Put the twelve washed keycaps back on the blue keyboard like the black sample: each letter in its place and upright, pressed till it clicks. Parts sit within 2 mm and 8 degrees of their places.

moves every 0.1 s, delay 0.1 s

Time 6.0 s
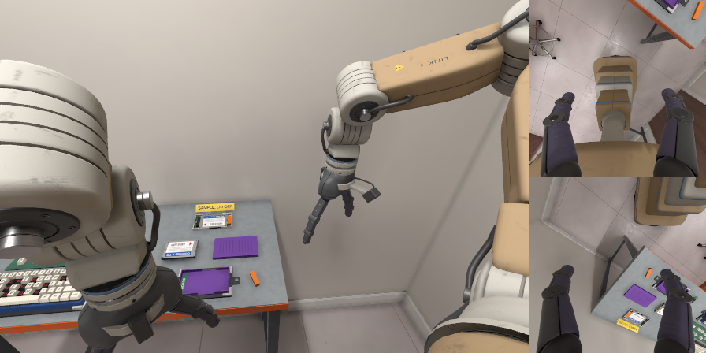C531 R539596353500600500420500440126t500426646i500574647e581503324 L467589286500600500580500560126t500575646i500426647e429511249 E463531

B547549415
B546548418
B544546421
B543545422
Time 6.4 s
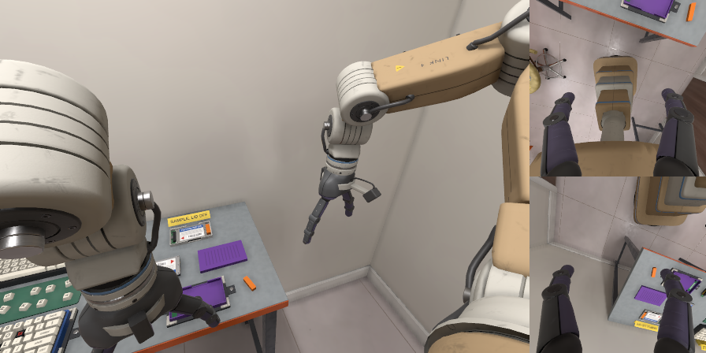C531 R539596353500600500420500440126t500426646i500574647e581503324 L467589286500600500580500560126t500575646i500426647e429511249 E463531

B540542427
B539541429
B537539433
B534537438
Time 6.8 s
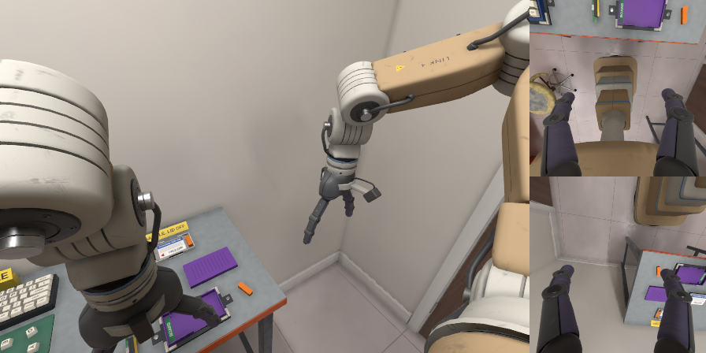C531 R539596353500600500420500440126t500426646i500574647e581503324 L467589285500600500580500560126t500575646i500426647e429511249 E463531

B530534443
B527530449
B525528453
B523525458
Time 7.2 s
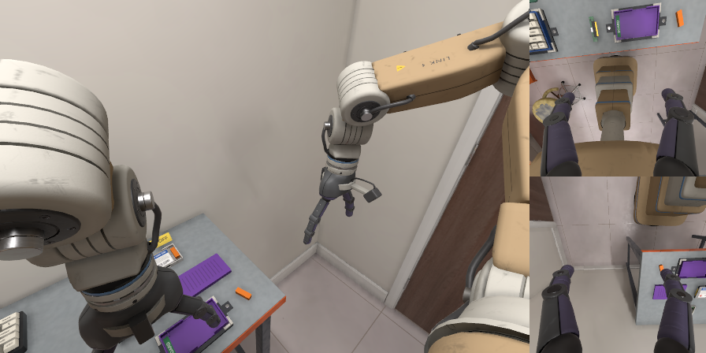C531 R539596353500600500420500440126t500426646i500574647e581503324 L468589285500600500580500560126t500575646i500426647e429511249 E463531

B520522463
B516518470
B513516475
B510512481
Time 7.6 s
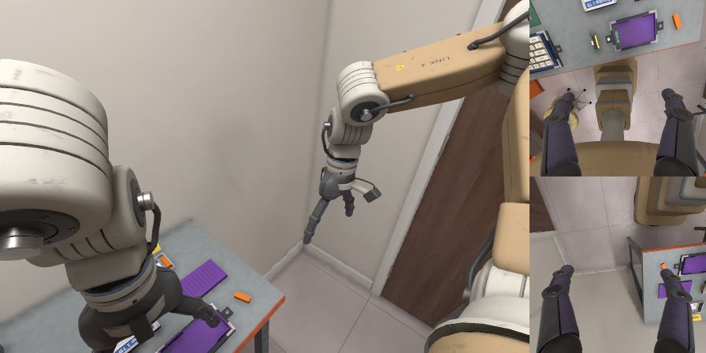C531 R539596353500600500420500440126t500426646i500574647e581503323 L468589285500600500580500560126t500575646i500426647e429511249 E463531

B506508487
B503504493
hold
hold
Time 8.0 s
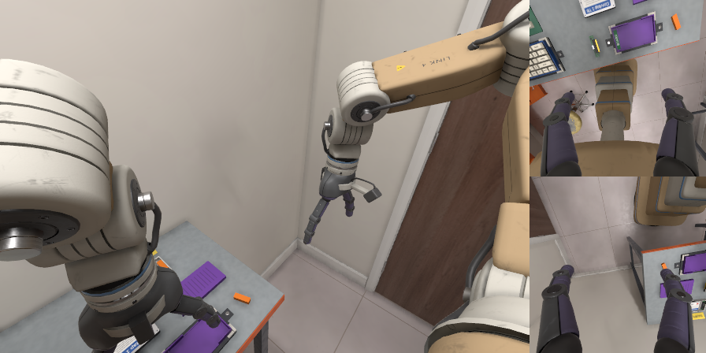C531 R539596353500600500420500440126t500426646i500574647e581503324 L468589285500600500580500560126t500575646i500426647e429511249 E463531

hold
hold
E502500
E514503
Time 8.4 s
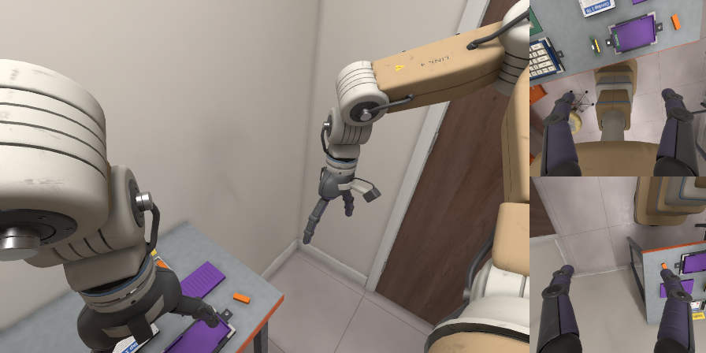C531 R539596353500600500420500440126t500426646i500574647e581503324 L467589285500600500580500560126t500575646i500426647e429511249 E463531

E538509
E570516
E602523
E629529
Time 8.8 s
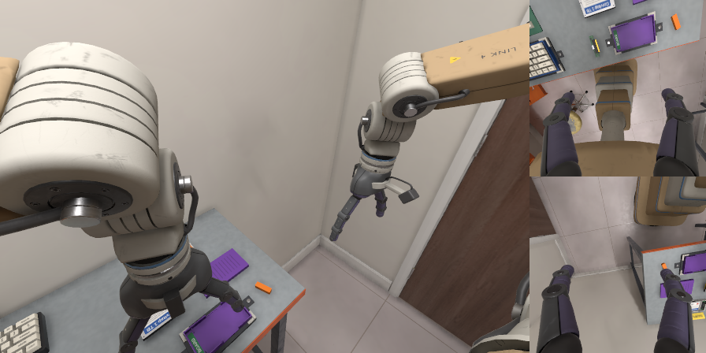C534 R566594341500600500408500460126t500426646i500574647e600502303 L481588292500600500591500540126t500575646i500426647e435510265 E476534

E650534
E662536
E665537
E656535
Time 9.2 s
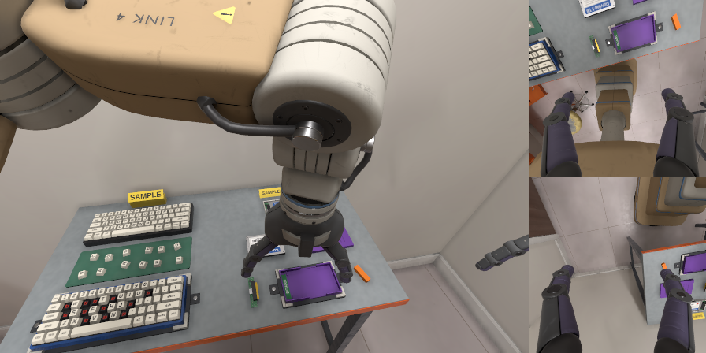C543 R621591280500600500403500523126t500426646i500574647e626498229 L524585292500600500597500477126t500575646i500426647e471507298 E513542

E639531
E614525
E583518
E549511
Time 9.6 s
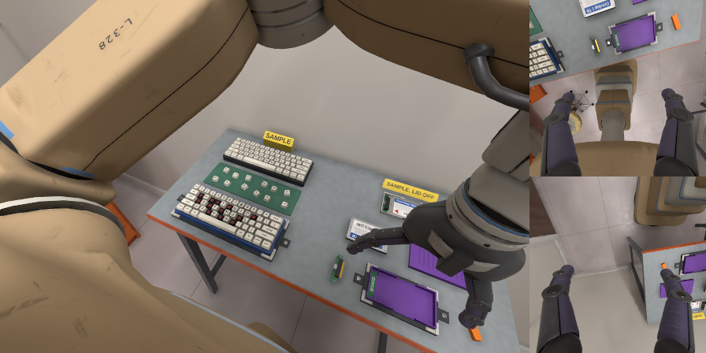C549 R631589213500600500428500569126t500426646i500574647e609496167 L552582273500600500572500431126t500575646i500426647e510504305 E543549

hold
hold
hold
hold
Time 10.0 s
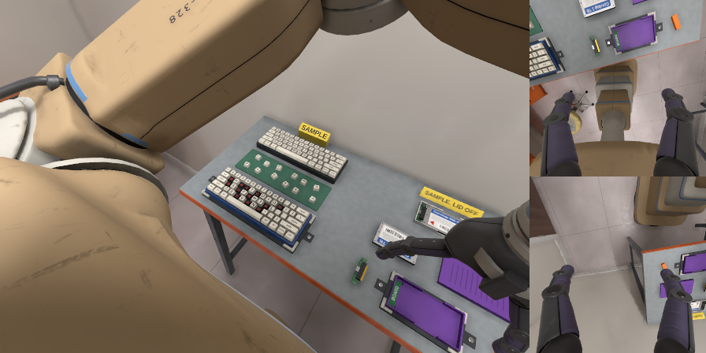C550 R629589203500600500434500575126t500426646i500574647e603496159 L555582269500600500567500425126t500575646i500426647e516504304 E548550

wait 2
L494501506500493500500e498499505
L489504512500485500500e494497512
L485506518500478499500e490494517
L483508522500473499500e486491519
